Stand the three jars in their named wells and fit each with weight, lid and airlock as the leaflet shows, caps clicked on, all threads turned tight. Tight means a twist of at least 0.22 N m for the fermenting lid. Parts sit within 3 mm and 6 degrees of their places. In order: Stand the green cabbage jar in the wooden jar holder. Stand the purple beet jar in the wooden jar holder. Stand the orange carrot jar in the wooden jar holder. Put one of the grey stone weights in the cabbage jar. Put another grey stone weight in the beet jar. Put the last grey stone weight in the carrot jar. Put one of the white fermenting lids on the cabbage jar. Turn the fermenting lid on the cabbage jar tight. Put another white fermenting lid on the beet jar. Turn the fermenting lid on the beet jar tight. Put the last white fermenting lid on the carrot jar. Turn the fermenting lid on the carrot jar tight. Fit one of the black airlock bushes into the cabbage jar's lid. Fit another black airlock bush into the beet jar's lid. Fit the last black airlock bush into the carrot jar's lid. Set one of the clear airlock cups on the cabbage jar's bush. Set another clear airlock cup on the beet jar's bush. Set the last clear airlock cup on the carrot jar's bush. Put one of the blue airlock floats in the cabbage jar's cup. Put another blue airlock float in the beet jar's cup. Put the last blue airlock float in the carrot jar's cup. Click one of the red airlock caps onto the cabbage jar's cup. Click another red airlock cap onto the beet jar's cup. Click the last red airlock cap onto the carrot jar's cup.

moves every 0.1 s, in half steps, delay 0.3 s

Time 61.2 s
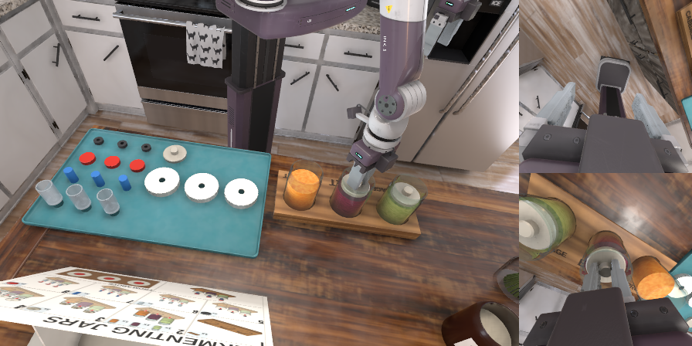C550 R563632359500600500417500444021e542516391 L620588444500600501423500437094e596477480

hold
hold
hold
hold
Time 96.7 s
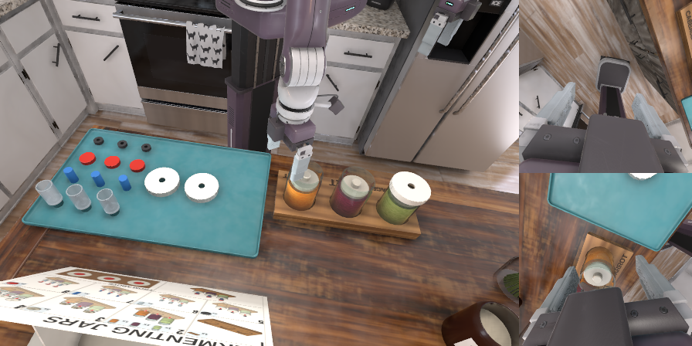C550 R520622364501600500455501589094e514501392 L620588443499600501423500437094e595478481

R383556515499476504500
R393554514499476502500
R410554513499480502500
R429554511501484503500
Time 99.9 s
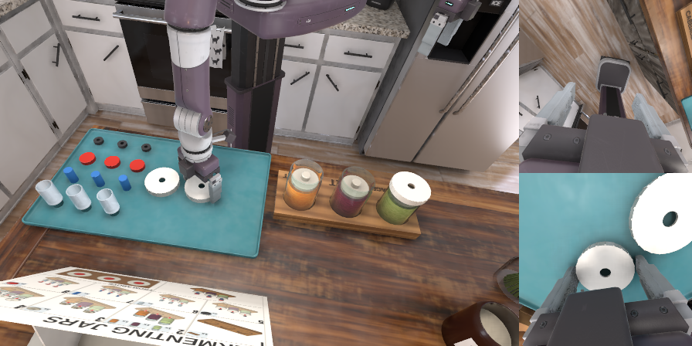C550 R471658370500600500425500567094e476533385 L620588443500600501423500437094e596478481

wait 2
R501490503
R501480503500498500500
R508464503500490500500
R515452503500480500500
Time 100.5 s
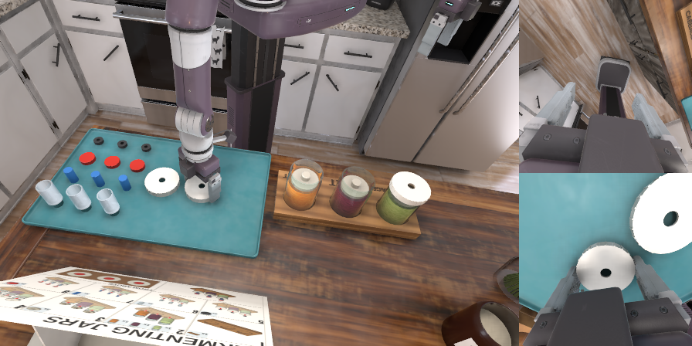C550 R471658370500600500425500567086e477533384 L620588443500600501423500437094e596478481

R527444499500466500500
R540440497501452498500
R553440496501436498500
R563440495500422500500
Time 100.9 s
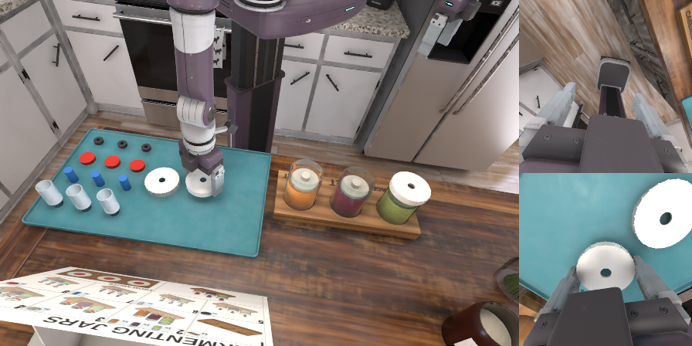C550 R472652370500600500421500561086e478526385 L620588443500600501423500437094e596478481

R570440495502410501500
R577438495502402501500
R581438493500398500500
R581440493501398498500
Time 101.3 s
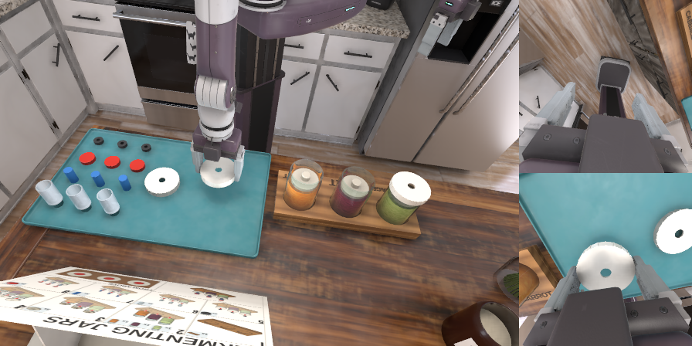C550 R482640368500600500402500521086e487515387 L620588443500600501423500437094e596478481

R580446495501398498500
R580452495500400500500
R581466493500398500500
R581478493502398501500
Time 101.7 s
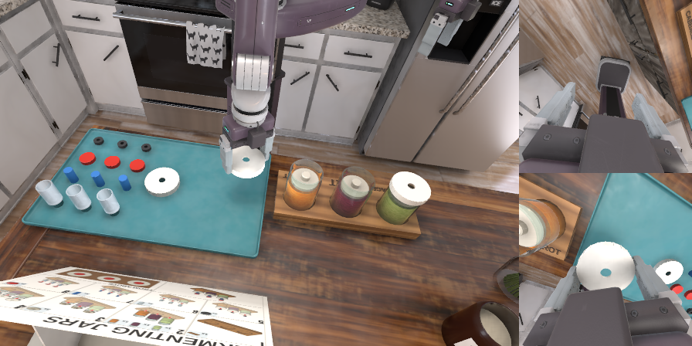C550 R500626366500600500417500444086e500504390 L620588443500600501423500437094e595478481

R579488492500398500500
R579492492501400498500
R581494493501398498500
R581494493500398500500
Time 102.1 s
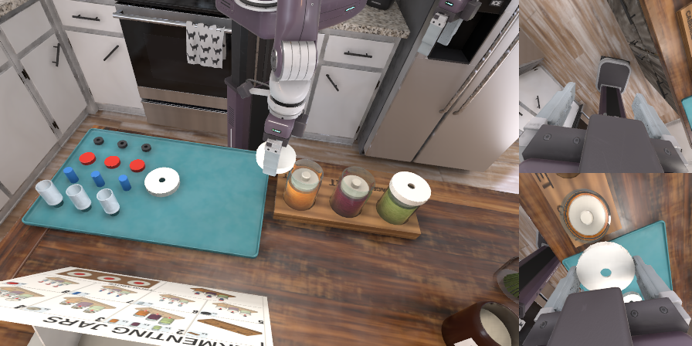C550 R517619365499600500476500403086e511499393 L620588444500600501423500437094e595478481

R580494495498398499500
R580492495498400499500
R579492492498400499500
R578494494500400500500
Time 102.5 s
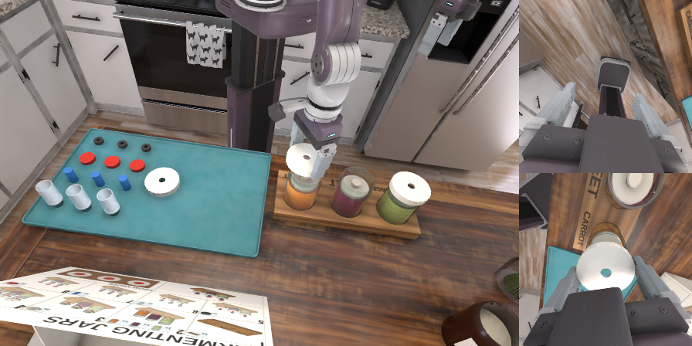C550 R533619363499600500548501412086e521500394 L620588443500600501423500437094e595478481

R576494493501404498500
R571494494501412498500
R558494495498424499500
R547494497498438499500
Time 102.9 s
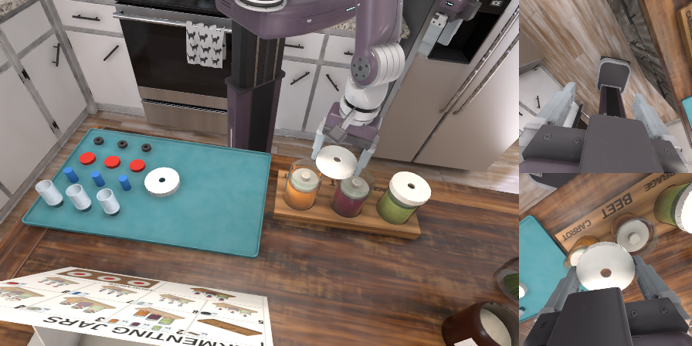C550 R550617361499600500594501466086e531502396 L620588444500600501423500437094e595478481

R534496499500454500500
R524500499500470500500
R512504500501484498500
R504504501499494497500
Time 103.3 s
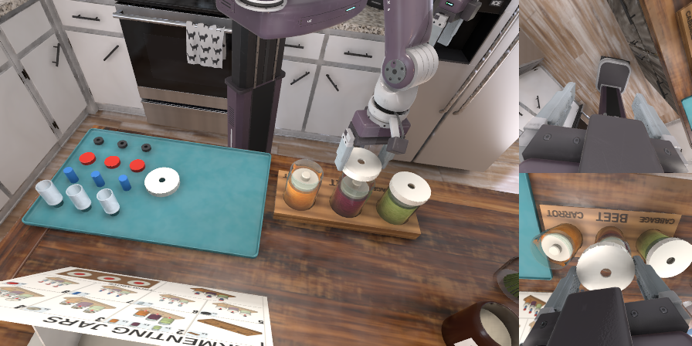C550 R561616360499600500599501516086e537504396 L620588444500600501423500437094e595478481

R500502500
hold
hold
hold
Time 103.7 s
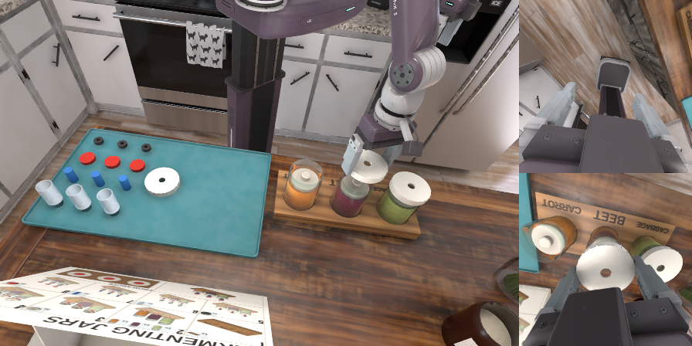C550 R564618359500600500596500527086e539506396 L620588443500600501423500437094e595478481

hold
R498502503
R498506503
R498510503
R499510502
R498510503
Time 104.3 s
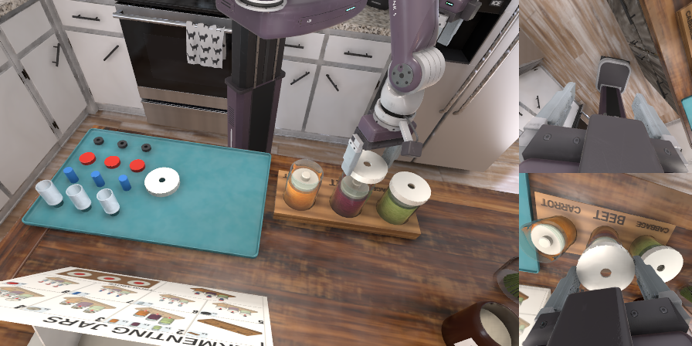C550 R564618359500600500596500527086e539506396 L620588444500600501423500437094e595478481

R498510503
R498510503
R499510502
R499510502
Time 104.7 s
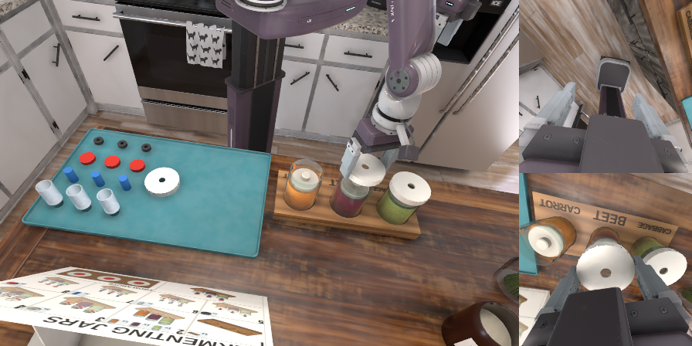C550 R564620359500600500596500527086e540508395 L620588444500600501423500437094e595478481

R499510502
R498508503
R498508503
R499510502
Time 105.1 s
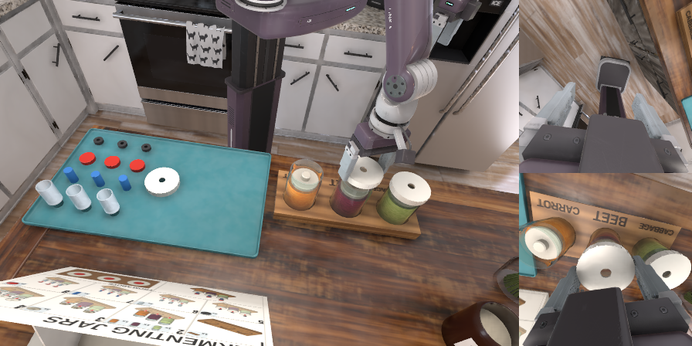C550 R563623359500600500596500527086e540510395 L620588444500600501423500437094e595478481

R499510502
R499510502
R501510503
R501510503
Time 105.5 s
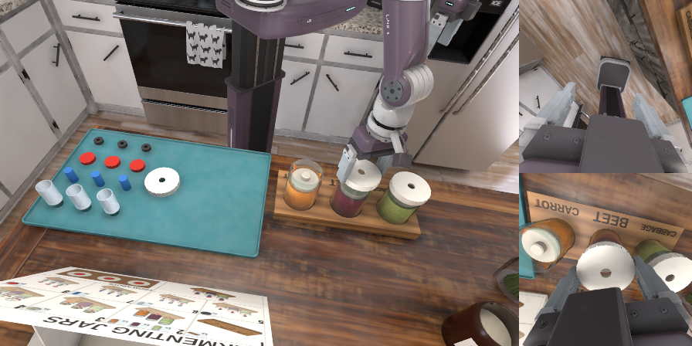C550 R563625359500600500596500527086e540512394 L620588444500600501423500437094e595478481

R499508502
R498508503
R498508503
R499498502
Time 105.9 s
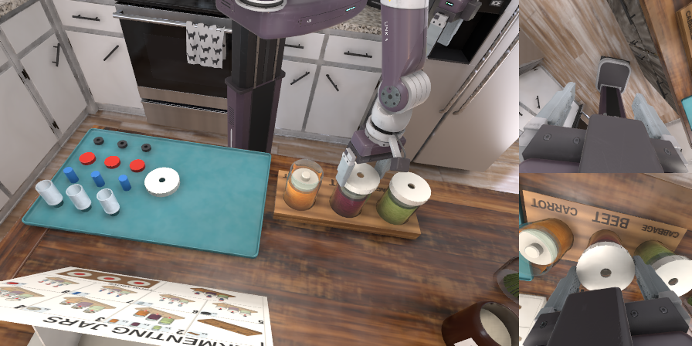C550 R563628359500600500596500527086e541514393 L620588444500600501423500437094e595478481

hold
hold
hold
hold
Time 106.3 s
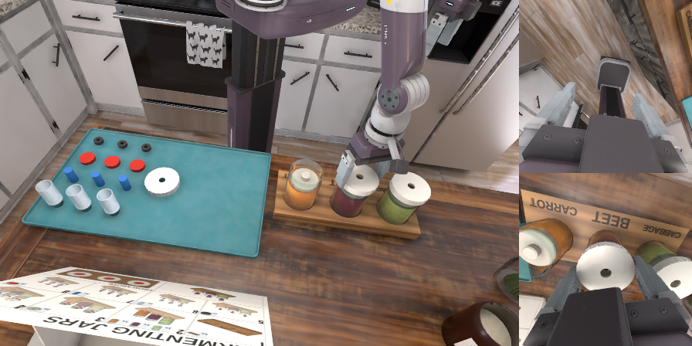C550 R563629359500600500596500527086e541514393 L620588444500600501423500437094e595478481

hold
R498500503
R498502503500506500500
R498504503500544500500
R498504503500586500500
R498504503501606498500
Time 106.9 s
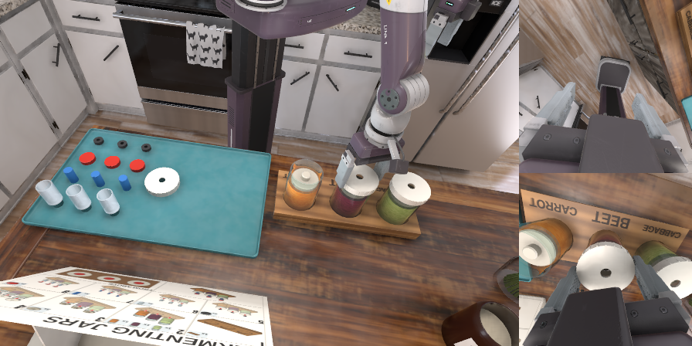C550 R563629359500600500596500526086e541514393 L620588444500600501423500437094e595478481

R498504503501610498500
R499504504501612498500
R499504504501612498500
R498504503499612497500
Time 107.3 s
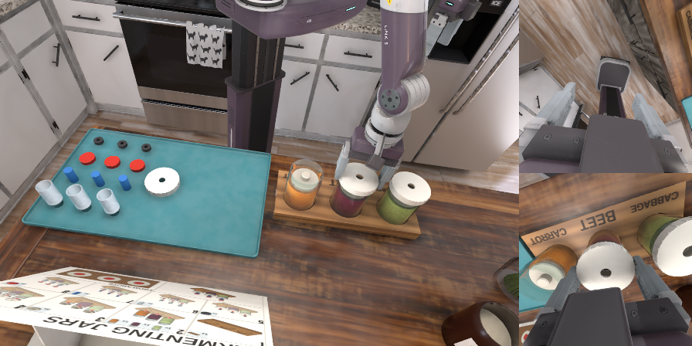C550 R563629359499600500595500468086e541515393 L620588444500600501423500437094e595478481

R498504503499612497500
R499504504499612497500
R501504503499612497500
R499504502499610497500
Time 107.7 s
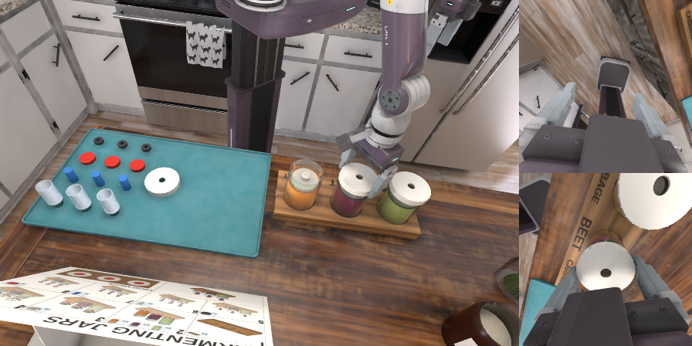C550 R563629359499600500542501409086e541515393 L620588444500600501423500437094e595478481

R499504502499610497500
R498504503500612500500
R499504504500612500500
R499504504500612500500
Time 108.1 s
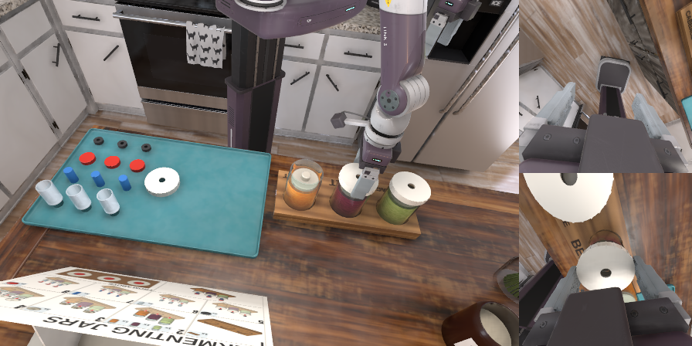C550 R563629359500600501465501406086e541515393 L620588444500600501423500437094e595478481

R499504504501612498500
R499504504501612498500
R499504504501612498500
R499504504499612497500
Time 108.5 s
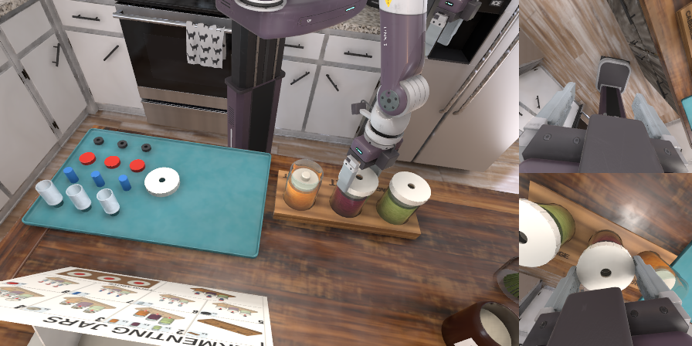C550 R563629359500600500412500452086e541515393 L620588444500600501423500437094e595478481

R499504504499612497500
R499504504499610497500
R499504504499610497500
R499504504499612497500
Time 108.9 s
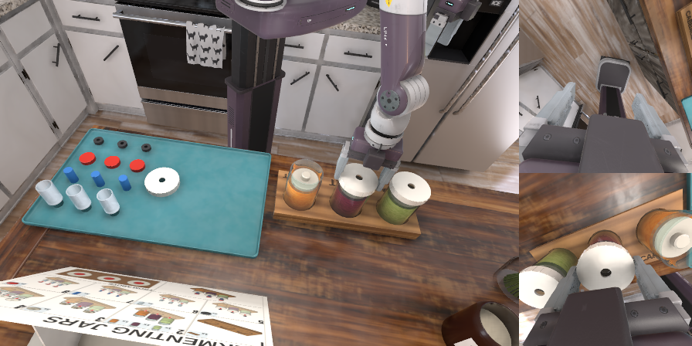C550 R563630359499600500405499530086e541515393 L620588444500600501423500437094e595478481

R499504504499612497500
R501504503499612497500
R501504503499612497500
R499504504498612496500
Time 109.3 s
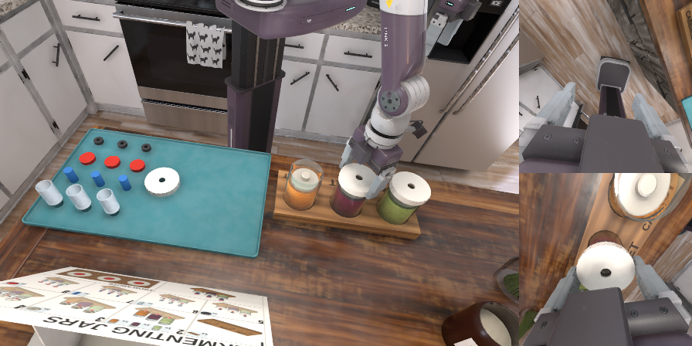C550 R563630359499600500464499593086e541515393 L620588444500600501423500437094e595478481

R499504504498604499500
R499504502498568499500
hold
hold
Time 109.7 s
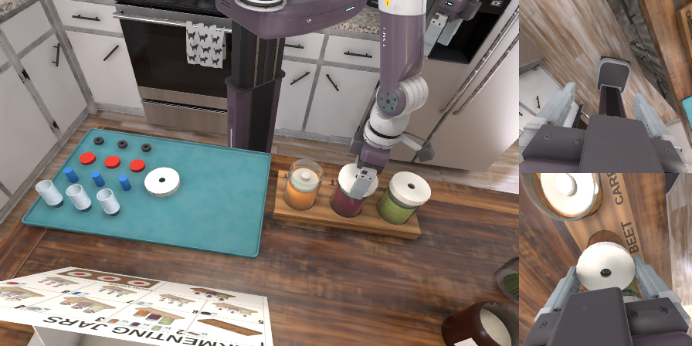C550 R563630359500600500542500591086e541516393 L620588444500600501423500437094e595478481

hold
R499502504
R499500504500500500510
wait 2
R499496502
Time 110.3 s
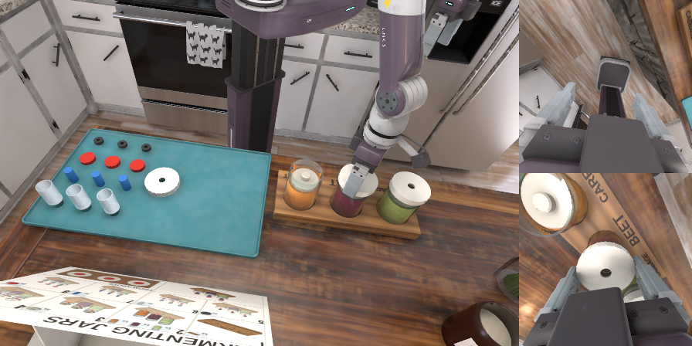C550 R563630359500600500559500581086e541515393 L620588444500600501423500437094e595478481

R499496502497494501500
R499498502499456502500
R499498502500414500500
R499498502500392500500
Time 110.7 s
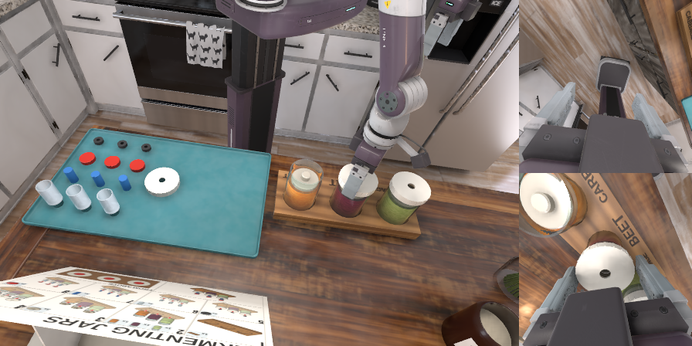C550 R563630359500600500559500581094e541515393 L620588444500600501423500437094e595478481

R499498502500388500500
R499498502499388502500
R499498502499388502500
R499498502500388500500
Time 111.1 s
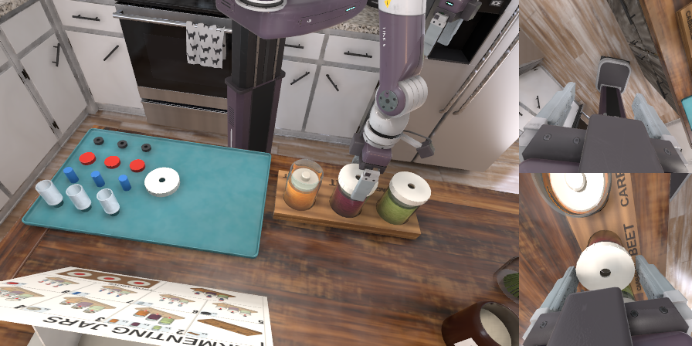C550 R563630359500600500512500599094e541515393 L620588444500600501423500437094e595478481

R499498502500388500500
R499498502500388500500
R501500503499388502500
R499500502499388502500
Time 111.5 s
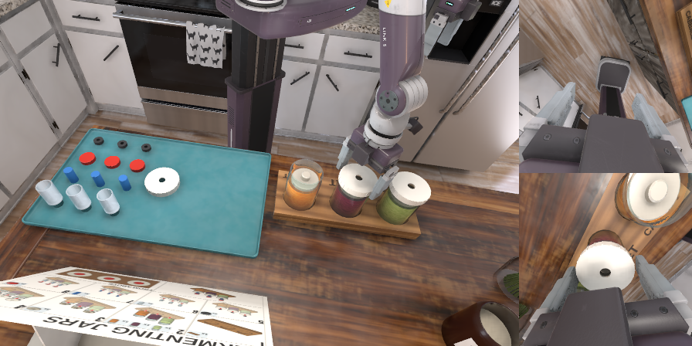C550 R563630359500600500436500577094e541515393 L620588444500600501423500437094e595478481

R498498503499396502500
R498498503500434500500
R499498502500474500500
R499498502
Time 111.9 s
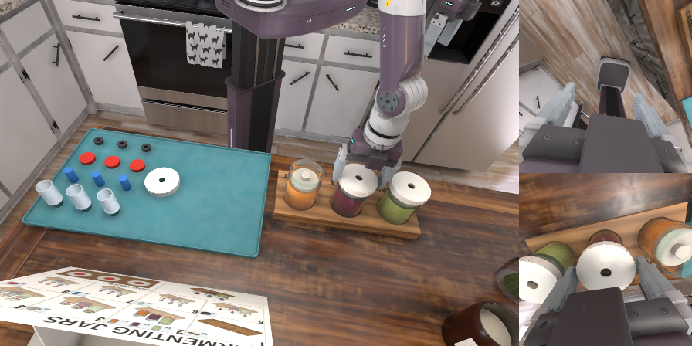C550 R563630359500600500401500516094e541516393 L620588444500600501423500437094e595478481

R499498502500500500483
hold
hold
hold
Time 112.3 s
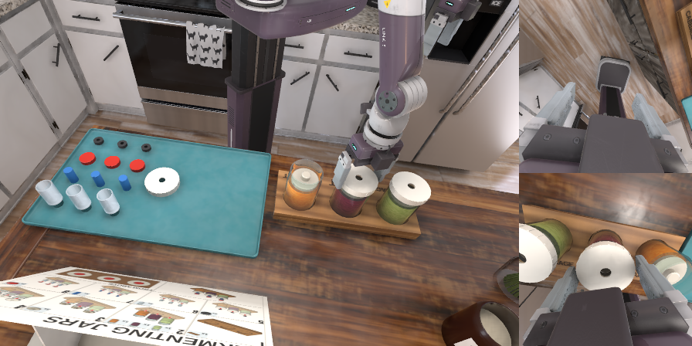C550 R563630359500600500403500476094e541515393 L620588444500600501423500437094e595478481

R499500502
R499508502
R498518503500508500500
R498520503500540500500
R498520503501574498500
R498520503503592499500
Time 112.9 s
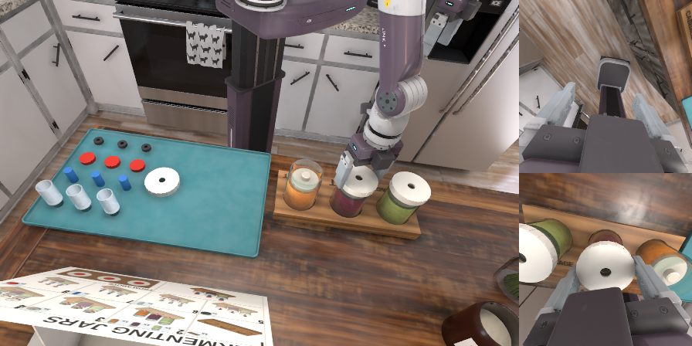C550 R563630359500600500403500476086e541516393 L620588444500600501423500437094e595478481

R498520503503596499500
R498520503501596498500
R498518503501596498500
R498518503501596498500
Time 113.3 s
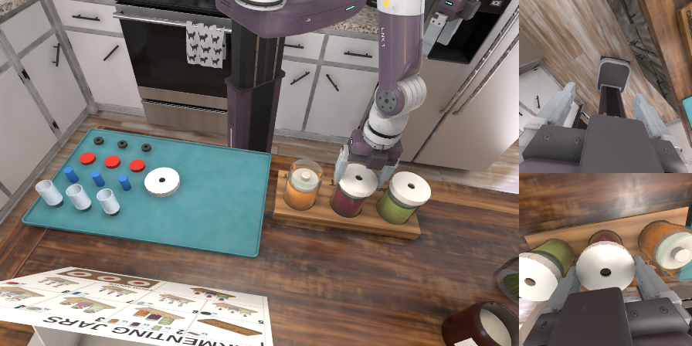C550 R563630359500600499402500519086e541516393 L620588444500600501423500437094e596478480

R498518503501596498500
R498518503501596498500
R498518503501592498500
R497518505501568498500
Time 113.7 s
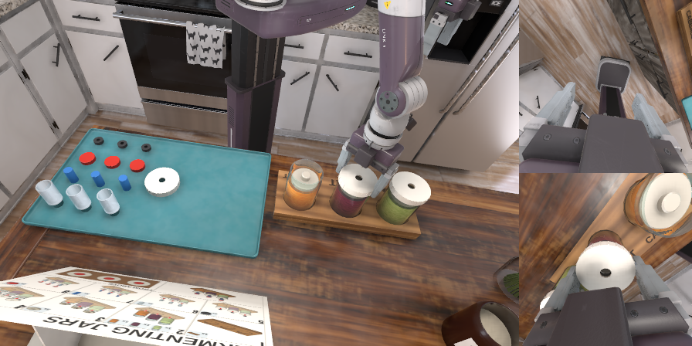C550 R563630359500600499437500578086e541516393 L620588444500600501423500437094e596478481

R497518505501544498500
R497520505500532500500
R497520505500530500500
R497520505500530500500
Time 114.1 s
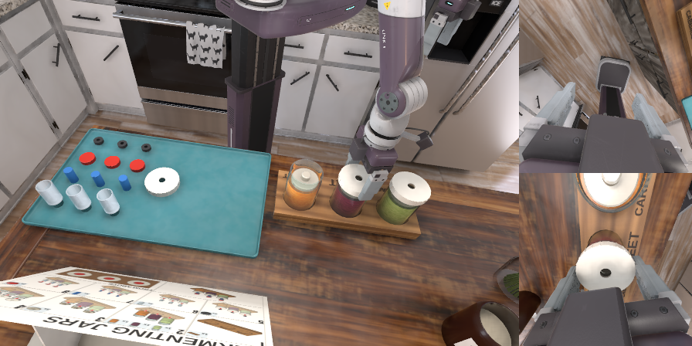C550 R564631359500600500489500599086e541517393 L620588444500600501423500437094e596478481

R497520505503530499500
R497520505503522499500
R497520505502516501500
R497520505502512501500
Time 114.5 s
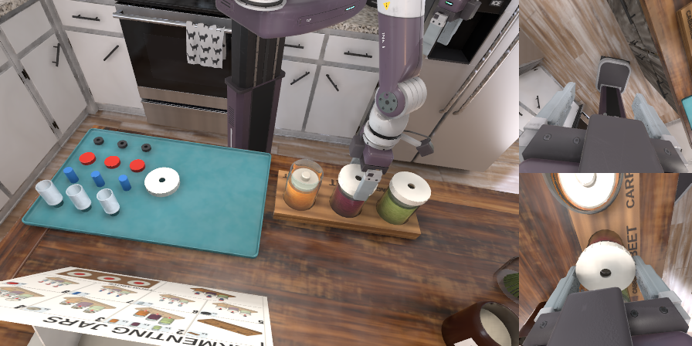C550 R564631359500600499512501599086e541517393 L620588444500600501423500437094e596478481

R500500500500500500500
hold
hold
hold
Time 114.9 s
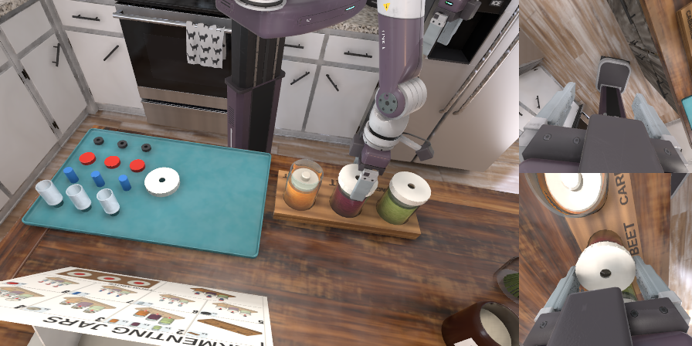C550 R564631359500600499526501597086e541517393 L620588444500600501423500437094e596478481

hold
R500500500500498500510
hold
hold
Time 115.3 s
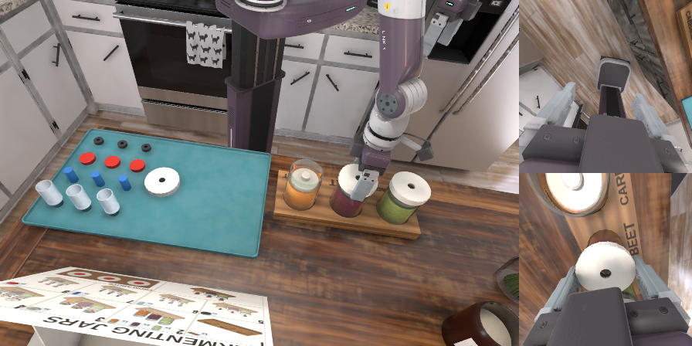C550 R564631359500600500524500597086e541517393 L620588444500600501423500437094e595478481

hold
hold
R499498502
hold
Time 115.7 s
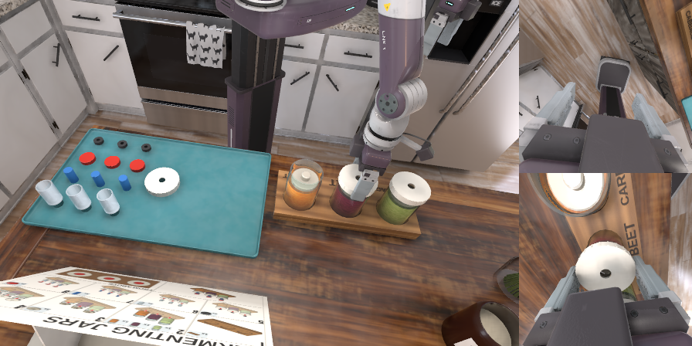C550 R564631359500600500524500597086e541517393 L620588444500600501423500437094e595478481

R498492503
R498484503
R498474503
R494466501
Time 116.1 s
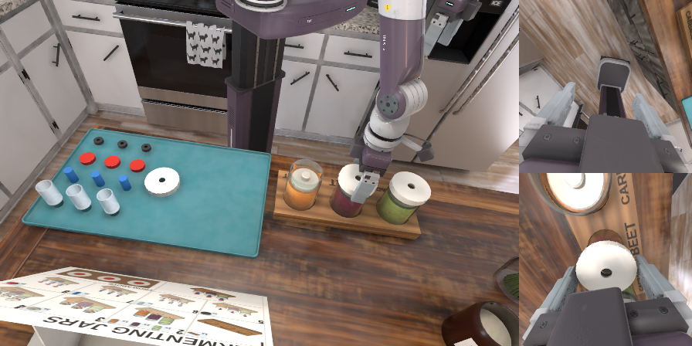C550 R564631359500600500524500597094e541517393 L620588443500600501423500437094e595478481

R483464504500496500500
R468470505500492500500
R448478507500486500500
R431484510500480500500
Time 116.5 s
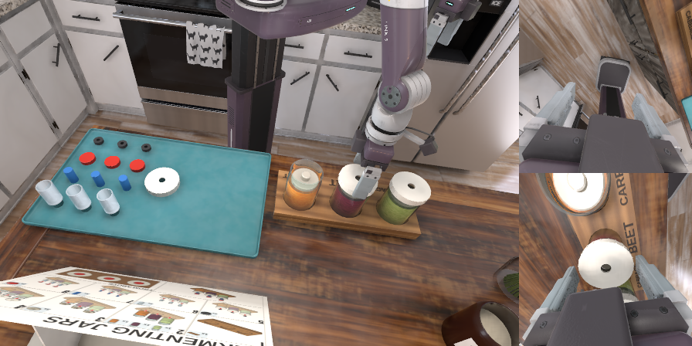C550 R563626359500600499524500597094e540513394 L620588444500600501423500437094e595478481

R411490511500476500500
R394496512501472503500
R383500515501468503500
R378502516501464503500
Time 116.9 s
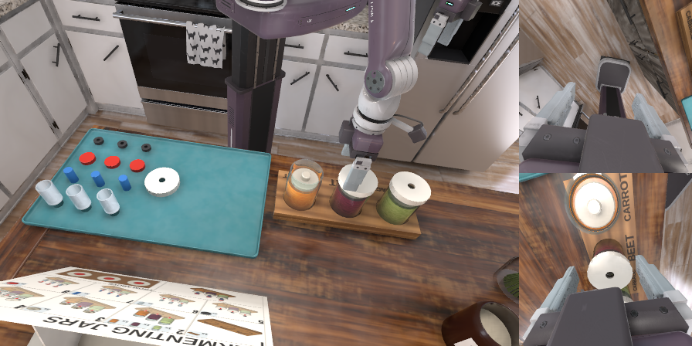C550 R554622360501600499514501599094e534506395 L620588444499600501423500437094e595478481

R375504516501464503500
R373510515501464503500
R375520516501466503500
R375528516501466503500
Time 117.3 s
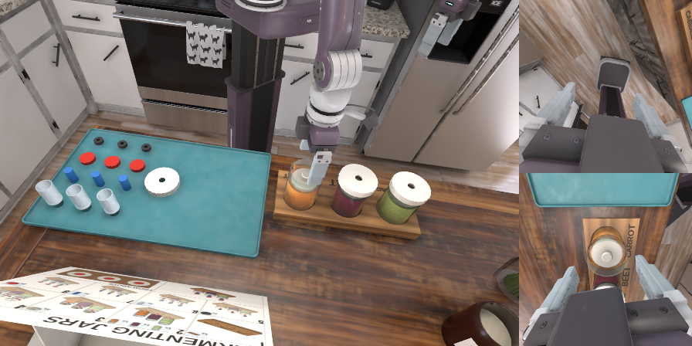C550 R531621363501600500491501600094e520502394 L620588444499600501423500437094e595478481

R374534518501466503500
R372536517499464502500
R373536515499464502500
R374536518499464504500
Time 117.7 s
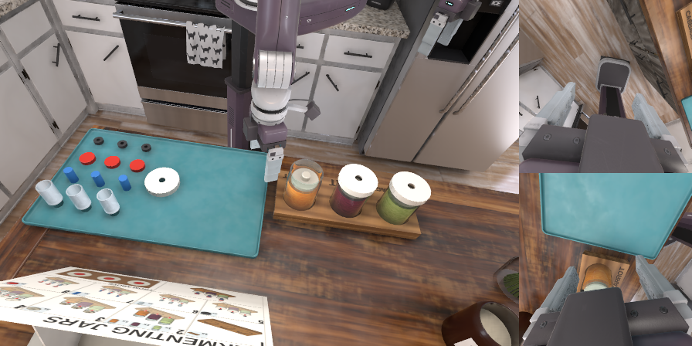C550 R508624365501600500469500595094e504503391 L620588444499600501423500437094e595478481

R374536518499466504500
R376536517499466504500
R385536516501468503500
R399536515501472503500
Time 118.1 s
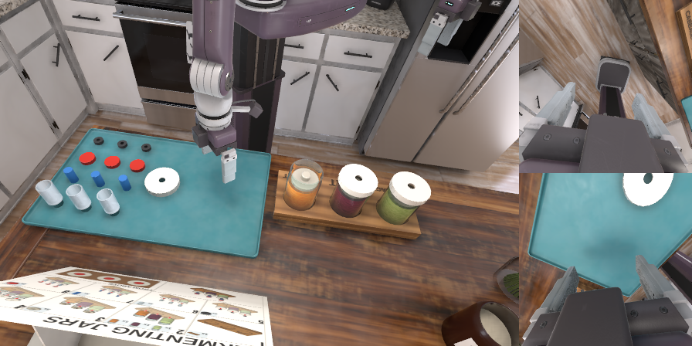C550 R479633369502600500443501582094e485509391 L620588443500600501423500437094e595478481

R416536512501478503500
R434534510499482504500
R455534507498488503500
R473532504499492502500
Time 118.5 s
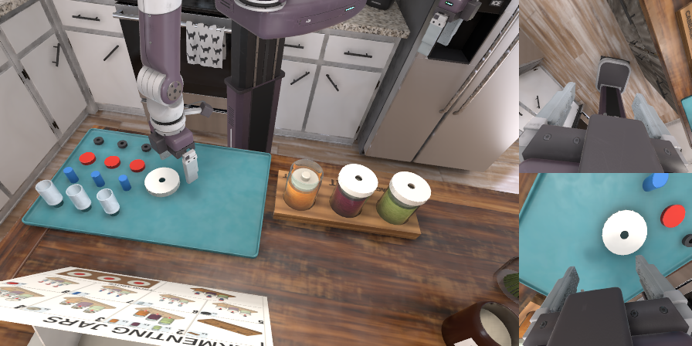C550 R456641371502600500426501567094e468518393 L619588443500600501423500437094e596478481

R488524504
R496516502
hold
hold
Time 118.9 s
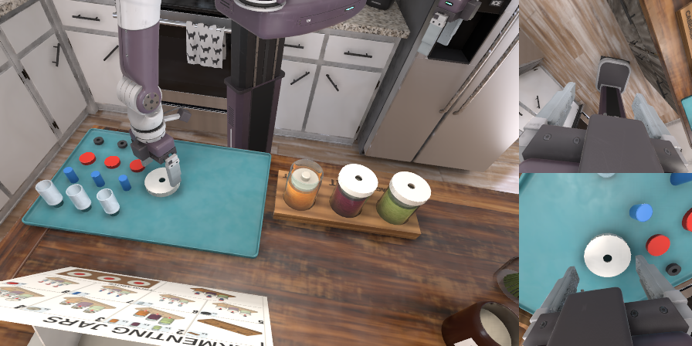C550 R446648373501600500420501560094e461526394 L620588444500600501423500437094e596478481

hold
hold
R501514503
R501530503
